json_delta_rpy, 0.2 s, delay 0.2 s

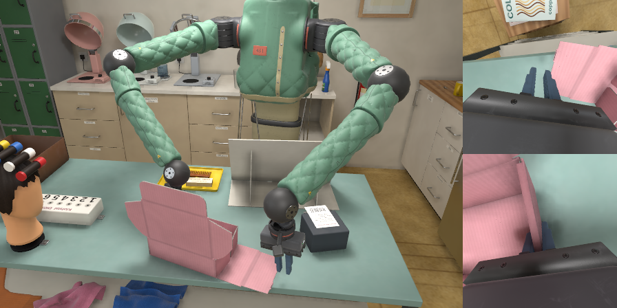R 893 -179 900, 46 -6 -88, -12 -99 1, 9. L 956 227 935, 0 11 -99, -17 -98 -10, 16. Base. Camera 1653 297 1638, -85 -27 -45, -30 95 0

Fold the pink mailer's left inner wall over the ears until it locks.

{"right": {"position": {"x": -0.4, "y": 0.0, "z": 0.5}, "grip": 0.08}, "left": {"position": {"x": -1.3, "y": -0.6, "z": -11.9}}}
